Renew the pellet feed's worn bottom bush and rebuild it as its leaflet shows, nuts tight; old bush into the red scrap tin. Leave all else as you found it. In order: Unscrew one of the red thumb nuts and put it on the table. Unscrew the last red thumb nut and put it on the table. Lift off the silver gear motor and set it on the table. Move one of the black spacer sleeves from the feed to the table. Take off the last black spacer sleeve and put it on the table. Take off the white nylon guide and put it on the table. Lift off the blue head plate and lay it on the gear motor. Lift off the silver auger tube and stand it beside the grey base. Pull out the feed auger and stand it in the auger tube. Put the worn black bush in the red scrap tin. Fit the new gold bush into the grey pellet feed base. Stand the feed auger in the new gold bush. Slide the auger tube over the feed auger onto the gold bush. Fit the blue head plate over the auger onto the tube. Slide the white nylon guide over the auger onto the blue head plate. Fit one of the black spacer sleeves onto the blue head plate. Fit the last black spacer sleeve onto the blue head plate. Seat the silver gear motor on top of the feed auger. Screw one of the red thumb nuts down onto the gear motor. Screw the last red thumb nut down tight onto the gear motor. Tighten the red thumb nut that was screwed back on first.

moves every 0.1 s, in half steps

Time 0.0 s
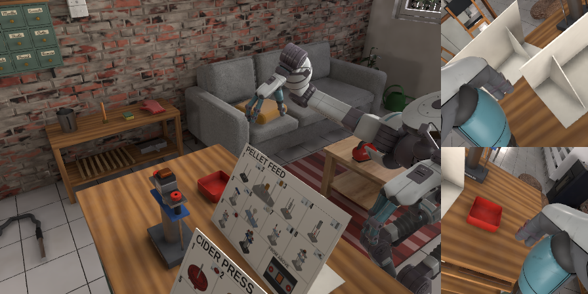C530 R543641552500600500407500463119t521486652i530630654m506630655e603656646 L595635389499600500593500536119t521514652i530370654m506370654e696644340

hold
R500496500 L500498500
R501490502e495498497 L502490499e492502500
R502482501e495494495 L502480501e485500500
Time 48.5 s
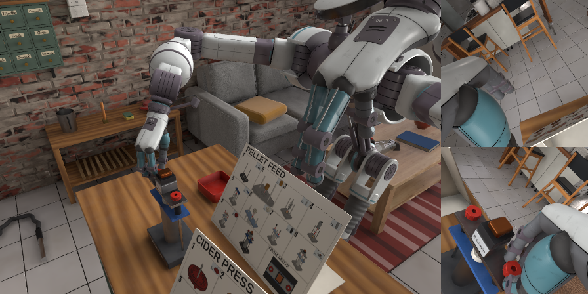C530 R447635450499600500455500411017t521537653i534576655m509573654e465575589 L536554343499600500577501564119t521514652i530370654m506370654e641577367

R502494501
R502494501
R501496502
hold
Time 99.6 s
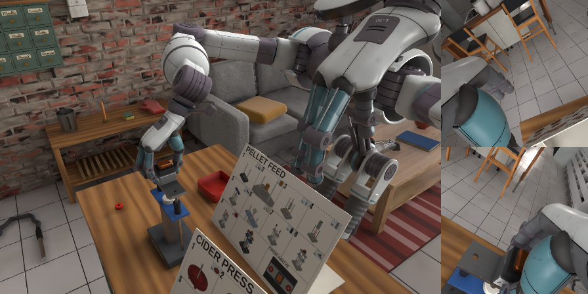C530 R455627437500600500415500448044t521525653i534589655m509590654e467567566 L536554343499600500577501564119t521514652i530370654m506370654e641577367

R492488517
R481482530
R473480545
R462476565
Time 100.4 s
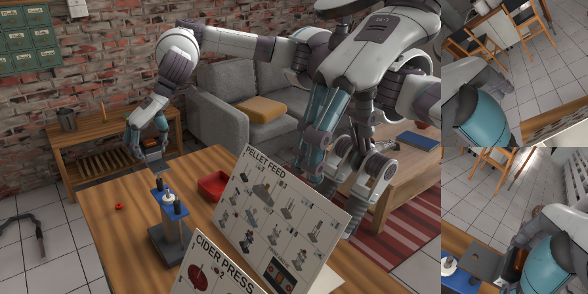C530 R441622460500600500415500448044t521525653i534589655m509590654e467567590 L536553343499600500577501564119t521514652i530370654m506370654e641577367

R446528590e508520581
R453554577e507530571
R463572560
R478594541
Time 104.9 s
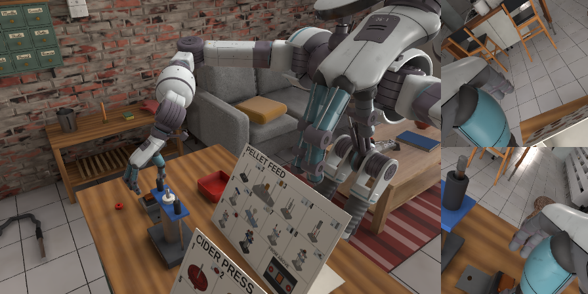C530 R432664475500600500414500448064t521515653i534601655m509600655e466588603 L536553344499600500577501564119t521514652i530370654m506370654e640577367

R532416445e494456456
R534418445
R536418442
R534418443
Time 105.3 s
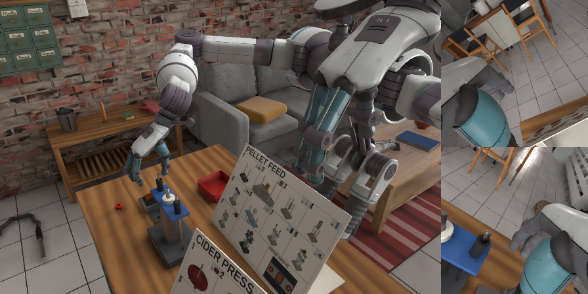C530 R440646463500600500415500448064t521515653i534601655m509600655e465580594 L537554343499600500577501564119t521514652i530370654m506370654e641577367

R532426445
R532434450
R526446458500498500500
R519458465
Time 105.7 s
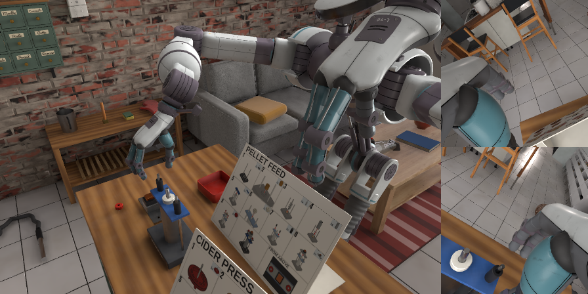C530 R446634453500600500415500447064t521515653i534601655m509600655e465573584 L537554343499600500577501564119t521514652i530370654m506370654e641577367

R512472478
R507482488
R503494495
hold
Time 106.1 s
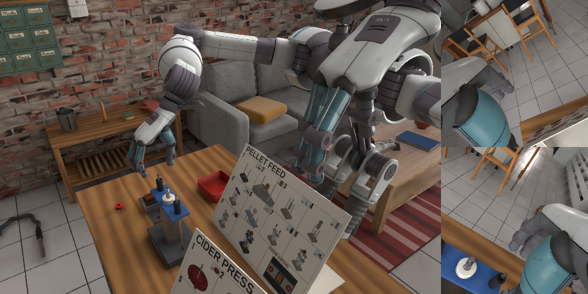C530 R447630451500600500415500447064t521515653i534601655m509600655e465571581 L537554343499600500577501564119t521514652i530370654m506370654e641577367

R500500500
hold
Rt500503500i500498500m500498500
R500508500t500506500i500495500m500495500
R500516500t500509500i500492500m500491500
R500534500t500511500i500490500m500490500
R502544499t500509500i500494500m500495500
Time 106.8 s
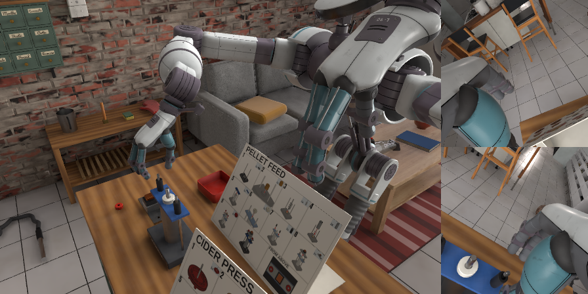C530 R447634451500600500415500447047t521524653i534593655m509592655e465573580 L537554343499600500577501564119t521514652i530370654m506370654e641577367

R502550499t500503500i500493500m500495500e498516499
R500542500t500499500i500498500m500499500
R500532500t501505499i499494499m500495499
R500522500t500501500i500499500m500498500
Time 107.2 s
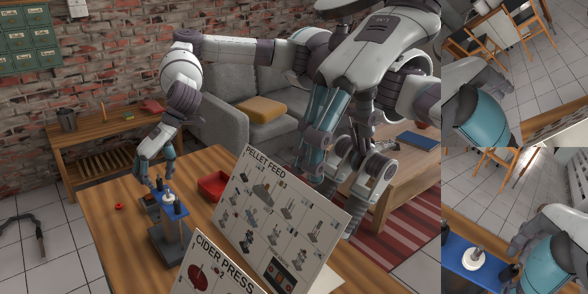C530 R447643451500600500415500447038t521528653i534587655m509588654e465576580 L537554343499600500577501564119t521514652i530370654m506370654e641577367

R500510500t500504499i500497499m500498499
Rt500499500i500501500m500501500
hold
hold
Rt500502500i500497500m500497500
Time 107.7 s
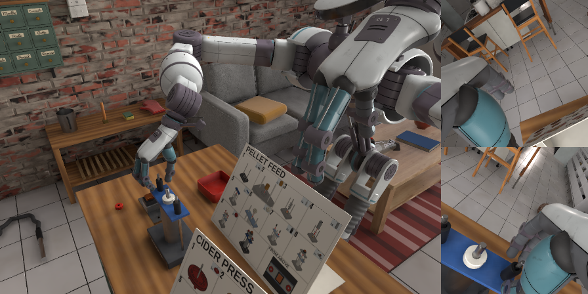C530 R447644451500600500415500447036t522530653i534586655m509587654e465577580 L537554343499600500577501564119t521514652i530370654m506370654e641577367

Rt500504500i500495500m500496500
Rt500504500i500495500m500496500
Rt500504500i500495500m500496500
Rt500503500i500495500m500496500
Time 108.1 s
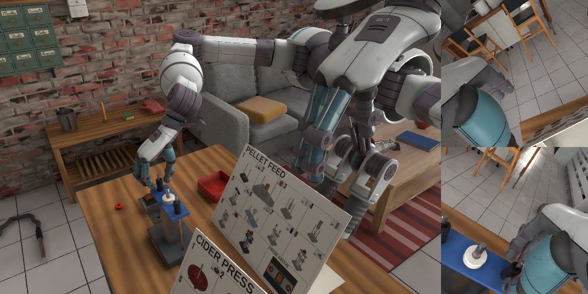C530 R447644451500600500415500447026t522534653i534580655m509582654e465577580 L537554343499600500577501564119t521514652i530370654m506370654e641577367

Rt500503500i500495500m500496500
Rt500503500i500495500m500496500
Rt500504500i500495500m500496500
Ri500495500m500496500
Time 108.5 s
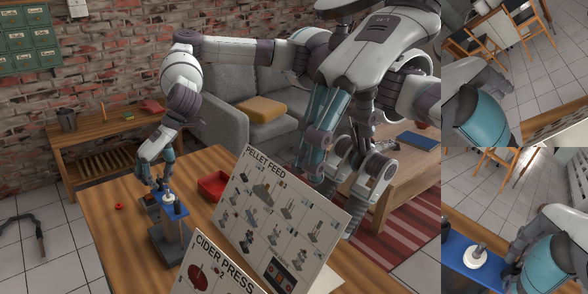C530 R447644451500600500415500447017t522538653i534574655m509577654e465577580 L537554343499600500577501564119t521514652i530370654m506370654e641577367

Rt499504500i500495500m500496500
Rt499499500i500499499m500496500
Rt500499500i500500499m500496500
Rm500496501
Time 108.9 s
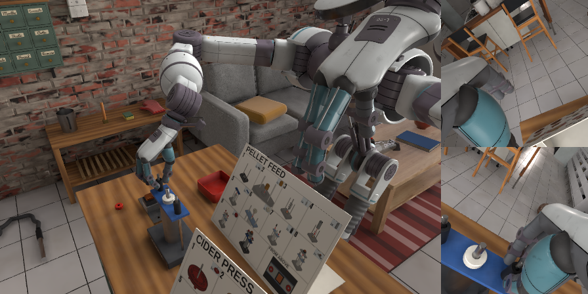C530 R447644451500600500415500447013t521538653i534572654m509572654e465577580 L537554343499600500577501564119t521514652i530370654m506370654e641577367

Rt500501500m500501500
Rt501507499i499497500m500499499
Rt501511498i499495499m500497498
R500496500t501508498i499496499
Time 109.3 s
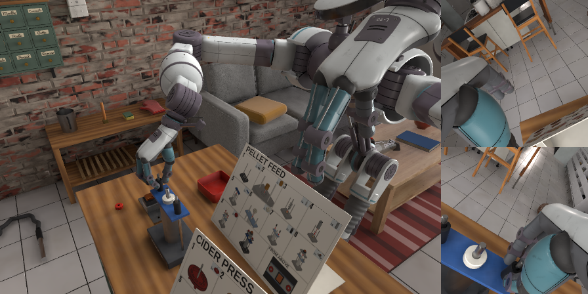C530 R447644451500600500415500447011t522540653i534572655m509572654e465577580 L537554343499600500577501564119t521514652i530370654m506370654e641577367

R500490500t500508498i499495498m500496498
R500480500
R500468500t500509497
R500458500
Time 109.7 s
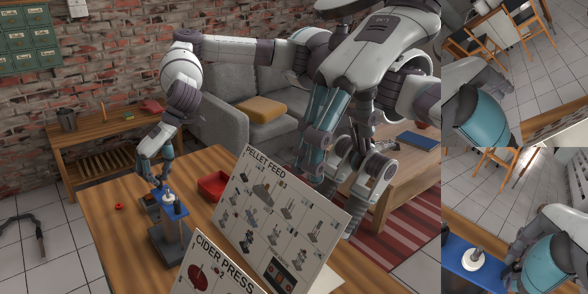C530 R447640451500600500415500447010t521540653i534571654m509571654e465575580 L536554343499600500577501564119t521514652i530370654m506370654e641577367

R500454500
R500454500
R500454500
R500460500
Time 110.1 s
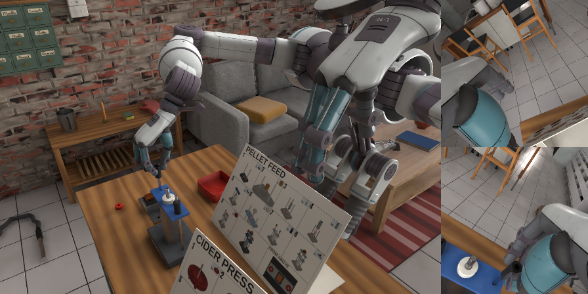C530 R447630451500600500415500447010t521541653i534571654m509571654e466571581 L537554343499600500577501564119t521514652i530370654m506370654e641577367

R500472500
R500484500
R500492500
hold
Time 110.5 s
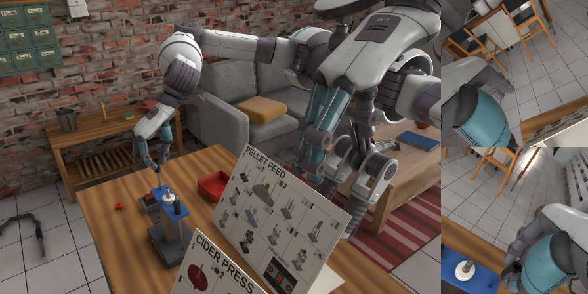C530 R447626451500600500415500447010t521541653i534571654m509571654e466569581 L537554343499600500577501564119t521514652i530370654m506370654e641577367

hold
hold
R496494501
R491492505
R478504510
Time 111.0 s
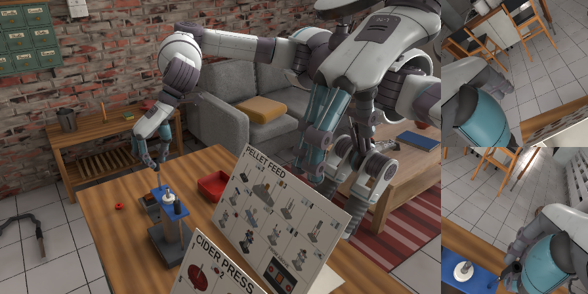C530 R447625451500600500415500447010t521541653i534571654m509571654e466568581 L537554343499600500577501564119t521514652i530370654m506370654e641577367

R464522514
R453544519
R448560521498500501500e496530524
R442576524t501509498i499494498e496536524
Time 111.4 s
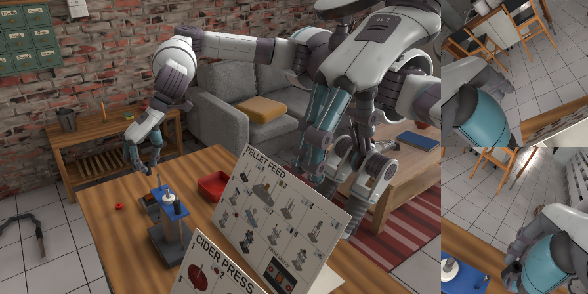C530 R438633455500600500415500447010t521541653i534571654m509571654e465573584 L537554343499600500577501564119t521514652i530370654m506370654e641577367

R441580527e496542524
R443584526498500501500t502511497i499493498m499495498e497544518
R442588524t502512497
R444588524t502513497i498493498m500494498
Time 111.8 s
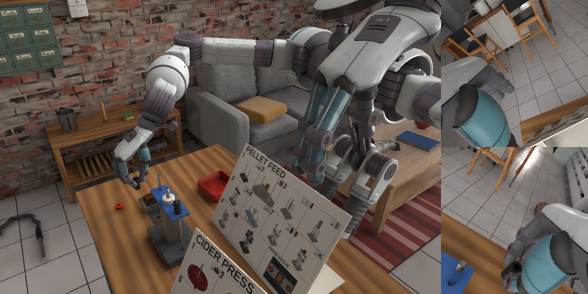C530 R426651460500600499415500447009t521541653i534571654m508571654e465582588 L537553343499600500577501564119t521514652i530370654m506370654e641577367

R446590523498500501500i498492497
R448590523
R450590520498500501500
R457586518
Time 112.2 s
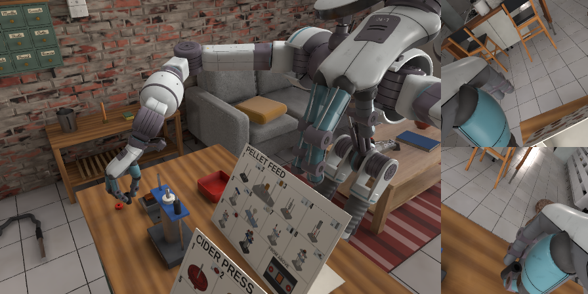C530 R414669465500600499415500447009t521541653i534570654m509571654e464592589 L537554343499600500577501564119t521514652i530370654m506370654e641577367

R464580514498500501500
R475564509e501528498
R485552506e501522496
R495540504e501518498
